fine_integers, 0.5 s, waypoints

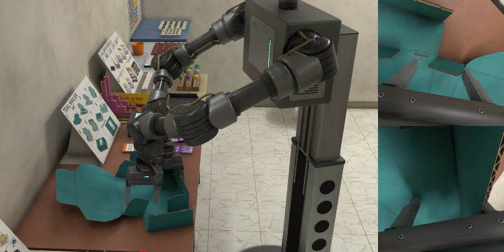R 445 -35 17, -1 34 -94, -100 -3 0, 85. L 562 98 75, 16 0 -99, 99 3 16, 87. Camera 680 1390 1006, -19 -87 -45, -98 22 -1
44472,-3518,1731,-20612,20086,3677,8546,56246,9847,7462,21009,21694,1757,8691

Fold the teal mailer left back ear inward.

44408,-3612,699,-20780,20279,4060,8594,50258,9716,8817,21721,22269,392,8577
